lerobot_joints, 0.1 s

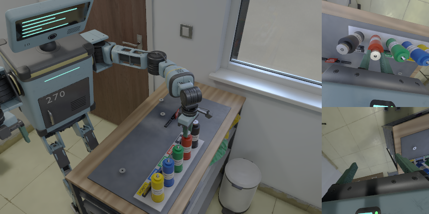R joints 125 68 -80 117 -72 108 -137, 374 -333 358, 9 1 -100, -17 99 0, 110. L joints 105 29 -89 51 90 -91 -144, 628 294 184, 0 0 -100, 23 -97 0, 27. Torso joints 489. Base. Camera 1141 -373 1025, -55 54 -64, 70 72 0
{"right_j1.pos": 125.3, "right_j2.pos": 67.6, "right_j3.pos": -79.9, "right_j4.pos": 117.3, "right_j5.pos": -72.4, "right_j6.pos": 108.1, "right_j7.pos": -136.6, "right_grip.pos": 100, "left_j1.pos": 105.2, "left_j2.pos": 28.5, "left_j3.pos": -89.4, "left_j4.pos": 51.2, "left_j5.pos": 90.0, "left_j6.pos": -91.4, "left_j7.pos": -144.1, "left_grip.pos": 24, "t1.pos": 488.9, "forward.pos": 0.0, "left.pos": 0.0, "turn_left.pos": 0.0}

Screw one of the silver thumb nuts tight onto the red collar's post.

{"right_j1.pos": 125.2, "right_j2.pos": 67.5, "right_j3.pos": -79.9, "right_j4.pos": 117.2, "right_j5.pos": -72.4, "right_j6.pos": 108.1, "right_j7.pos": -136.6, "right_grip.pos": 100, "left_j1.pos": 105.0, "left_j2.pos": 28.2, "left_j3.pos": -89.4, "left_j4.pos": 50.6, "left_j5.pos": 89.8, "left_j6.pos": -91.3, "left_j7.pos": -157.8, "left_grip.pos": 38, "t1.pos": 489.0, "forward.pos": 0.0, "left.pos": 0.0, "turn_left.pos": 0.0}
